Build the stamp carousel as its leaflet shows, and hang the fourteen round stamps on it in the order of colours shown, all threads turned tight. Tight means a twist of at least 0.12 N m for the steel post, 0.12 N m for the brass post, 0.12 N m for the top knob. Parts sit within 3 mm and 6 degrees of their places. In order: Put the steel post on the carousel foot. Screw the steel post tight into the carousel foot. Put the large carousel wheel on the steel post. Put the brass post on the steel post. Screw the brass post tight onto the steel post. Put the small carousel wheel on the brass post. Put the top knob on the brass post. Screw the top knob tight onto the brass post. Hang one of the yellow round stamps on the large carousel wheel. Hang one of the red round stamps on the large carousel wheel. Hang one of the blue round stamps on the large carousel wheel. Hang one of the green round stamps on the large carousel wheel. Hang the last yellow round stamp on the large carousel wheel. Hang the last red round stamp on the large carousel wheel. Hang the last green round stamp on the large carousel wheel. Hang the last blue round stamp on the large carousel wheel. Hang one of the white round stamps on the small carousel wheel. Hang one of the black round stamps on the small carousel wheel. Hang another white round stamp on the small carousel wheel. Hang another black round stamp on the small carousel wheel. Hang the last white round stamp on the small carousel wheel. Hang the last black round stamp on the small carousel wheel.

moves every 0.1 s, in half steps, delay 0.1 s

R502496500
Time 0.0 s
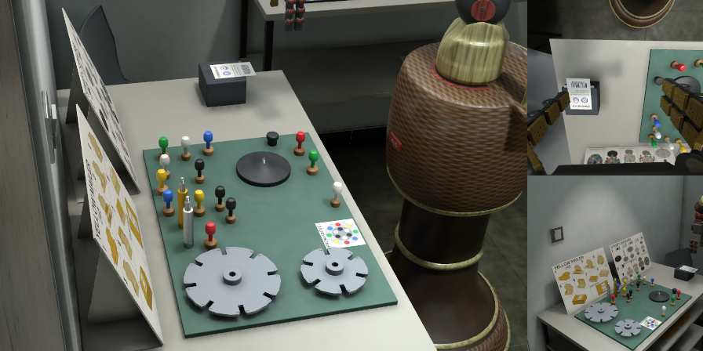C536 R521714708499600500531500405132e606584691

B503504500
B510515500
R503498496 B517527500
B520533499
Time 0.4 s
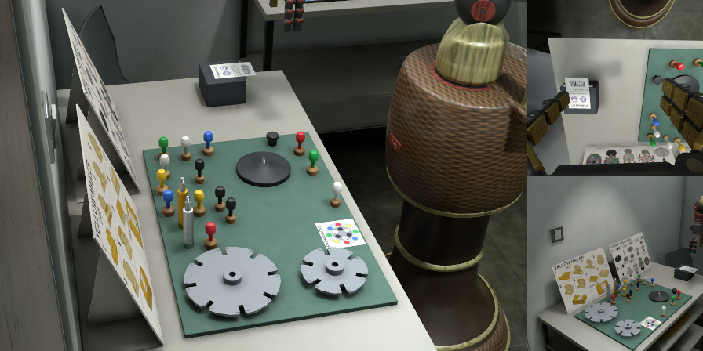C536 R520713705499600499531500405132e605584688

B518528500
B510516500
hold
hold
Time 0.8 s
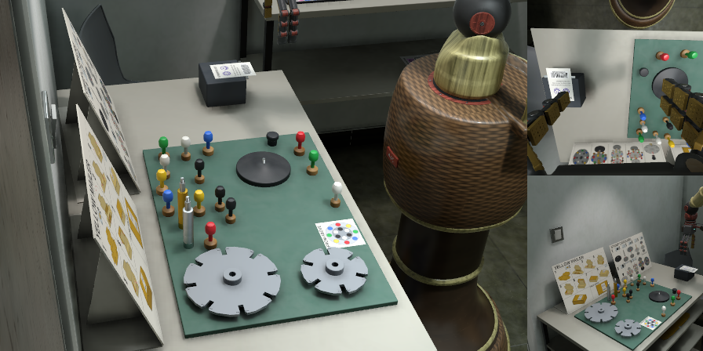C536 R517714691500600501531501405132e602584676

hold
hold
hold
hold
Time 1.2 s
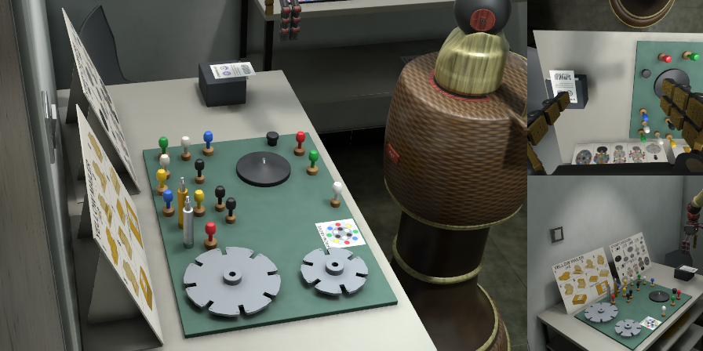C536 R518714694499600500531500405132e602584676

hold
hold
hold
hold
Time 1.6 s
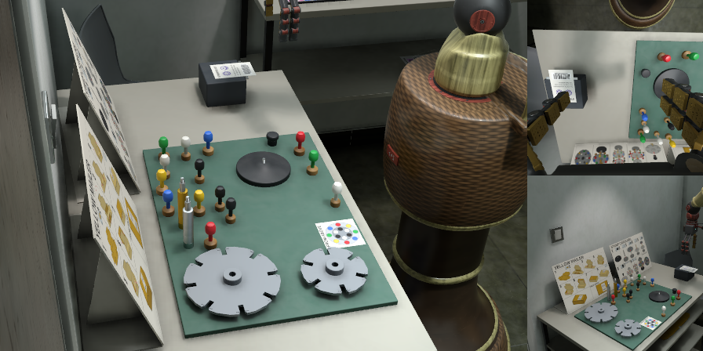C536 R518714693499600500531500405132e602584676

R492498486500502500460
R480498472500504500460
R460496449500506500460
R443496429500508500500
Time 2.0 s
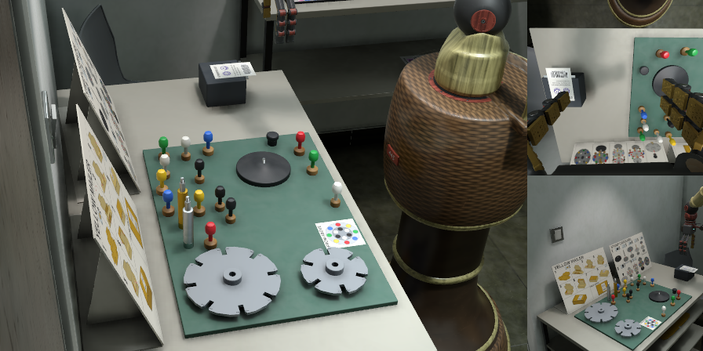C536 R515714690500600500529500404131e600584676

R433498416500510500460
R432498413500512500460
R432496411498512502460
R432496411498512502460
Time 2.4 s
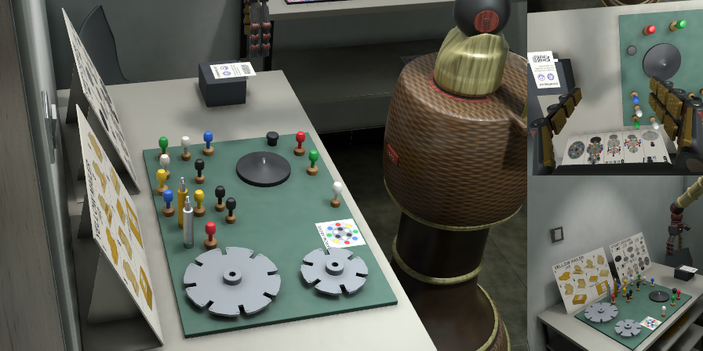C536 R501714674500600501522501402099e591588672

R432496411498512502460
R432498409500512502460
R439504406500512502500
R450510402500512502500
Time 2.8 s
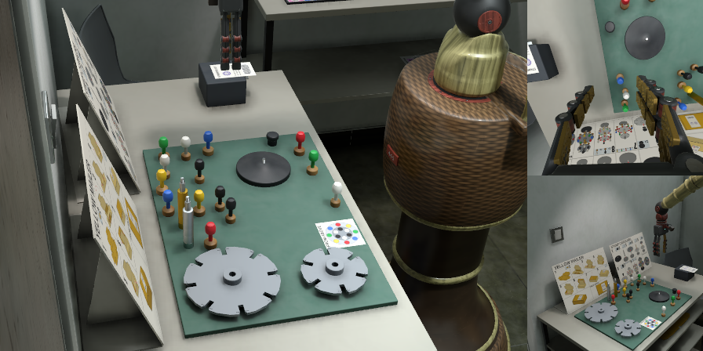C536 R487714656500600501514501401063e580592665

R462514398498512502500
R473516394498512502500
R484522392498512502500
R492526393500512502500
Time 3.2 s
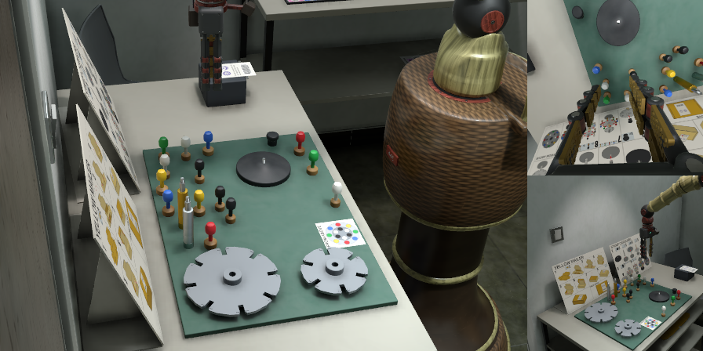C536 R480717635500600501505501400046e571598657

R496530394500512502500
R498530392498512502500
R496530392498512502500
R496528394498512500500
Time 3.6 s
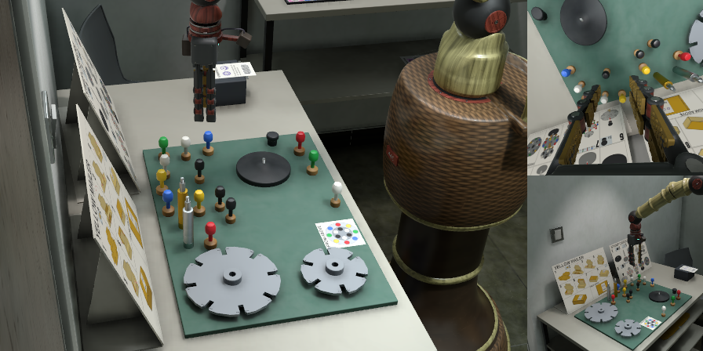C536 R478724613500600501497501400046e567604646

R495530396498512500500
R495528396498512502500
R498528394498512502500
R498528394498512502500
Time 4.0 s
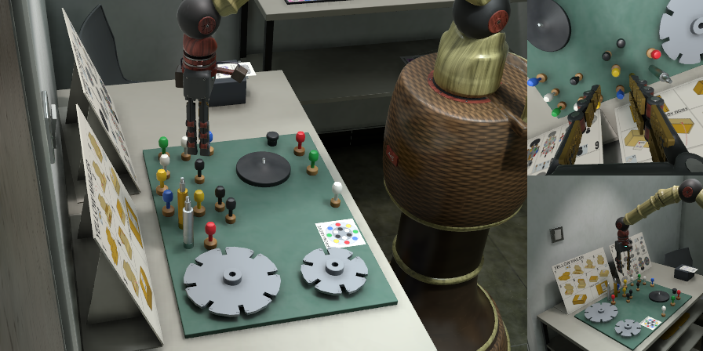C536 R477730591500600501488501401046e562612634

R497528398498512500500
R496526404498510500500
R498518427498508500500
R500512453498506502500
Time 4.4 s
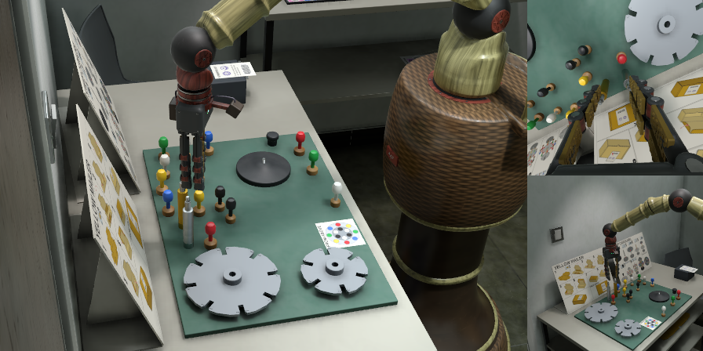C536 R476736570501600501481501402046e558623623

R501502482
hold
hold
R502496502
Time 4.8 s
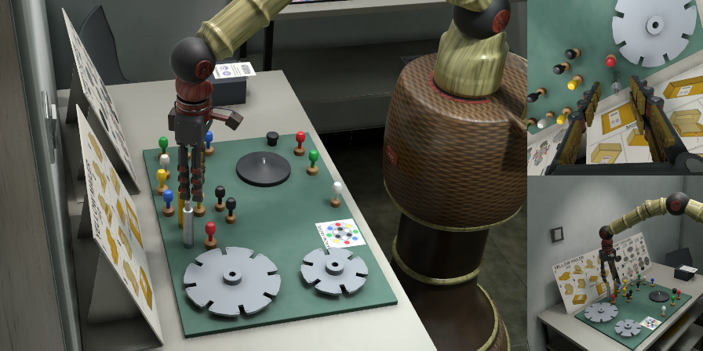C536 R476737566500600500479500402046e557626619

hold
hold
hold
R503492505
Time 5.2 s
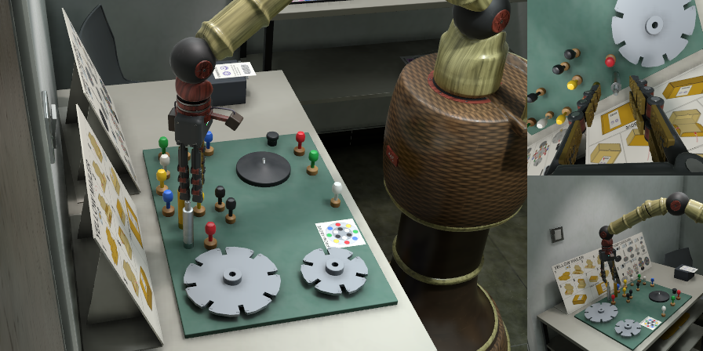C536 R476738565500600500479500402046e557626619

hold
hold
R501496504
hold
hold
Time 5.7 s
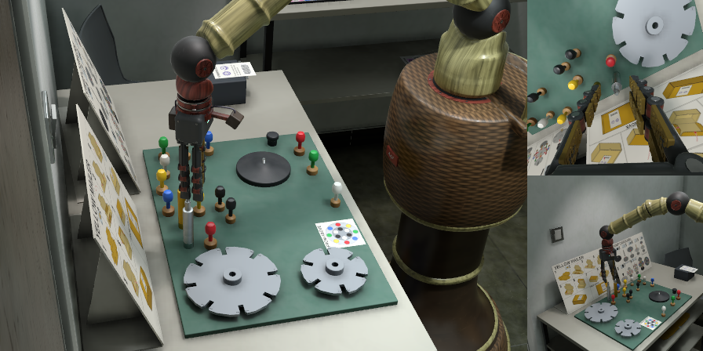C536 R476737566500600500479500402046e557625619

R489506504
R479520505
R477544504
R485562504
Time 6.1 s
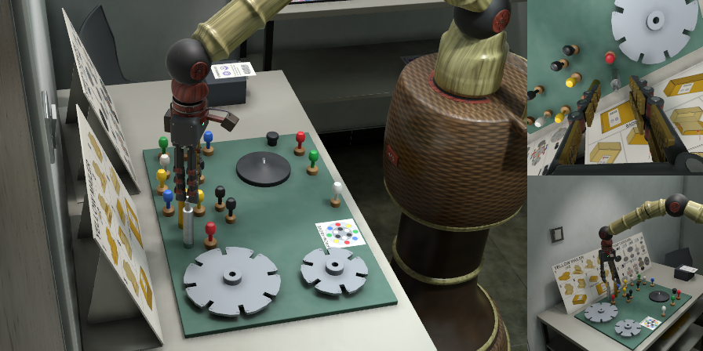C536 R473740566500600500479500402046e556628619

R495572503
R501570504
R504558503
R502542502500500502469
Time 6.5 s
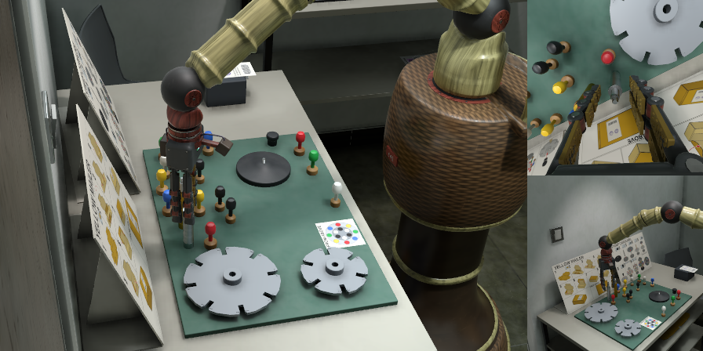C536 R472754566500600500479500402046e552636617

R502522502
R502508502
hold
hold
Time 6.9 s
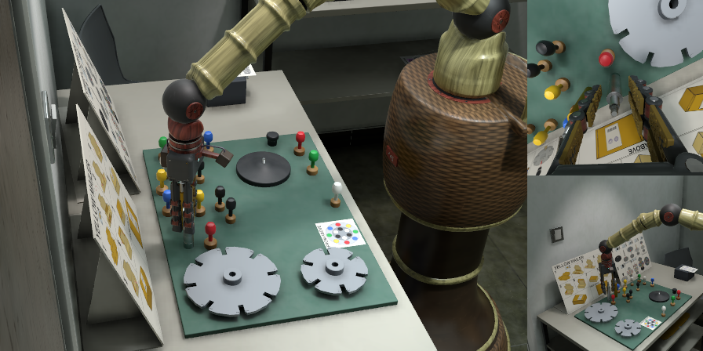C536 R472759566500600500479500402040e550639616

hold
hold
hold
hold
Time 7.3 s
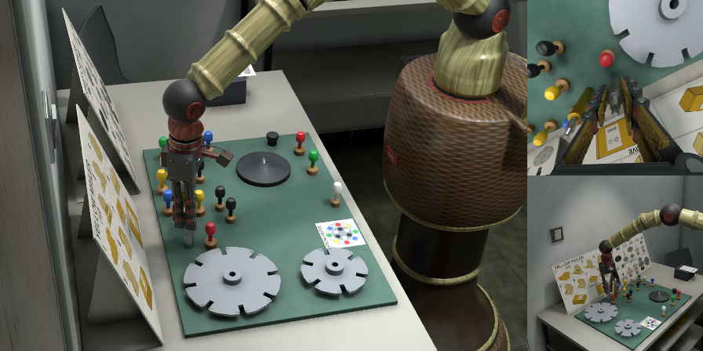C536 R472759566500600500479500402020e550640616

hold
R502480502500490500500
R503460505500480500500
R505426507498460500500
R509404516498442500500
R518402536500426500500
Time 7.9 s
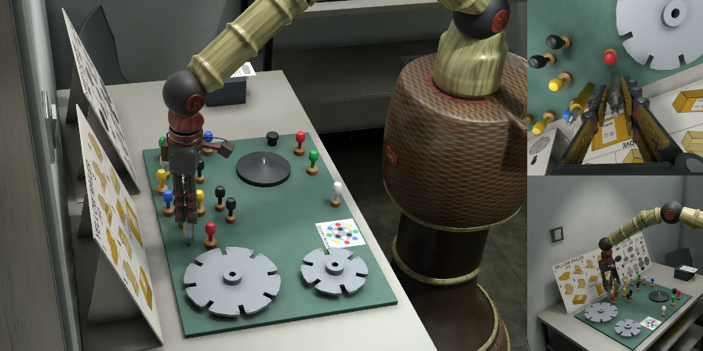C536 R472753566500600500492500400020e552635617

R533420558500420498500
R545454579500420498500
R553480594500424498500
R558502603500428498500
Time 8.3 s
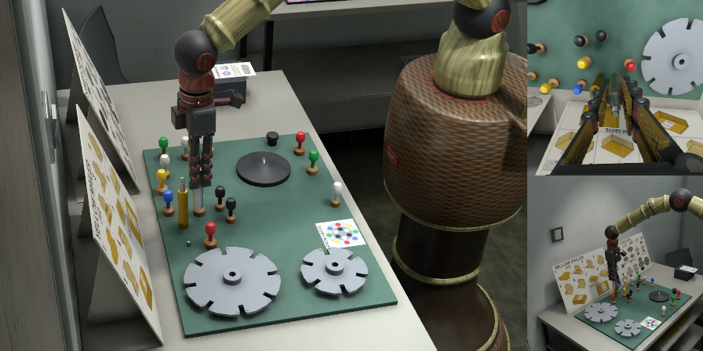C536 R478738576499600499544500410020e559620625

R558508603500434498500
R558512601500436500500
R558514601502436500500
R558514601502436500500
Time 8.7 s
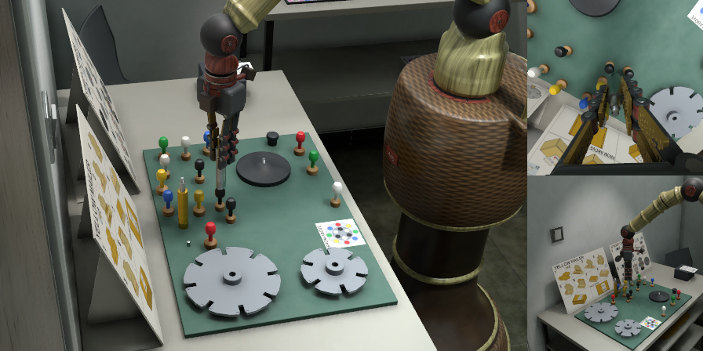C536 R489740596500600499580500440020e566610636

R558514601502436498500
R558514601500436498500
R558516601500436498500
R556518599500438500500
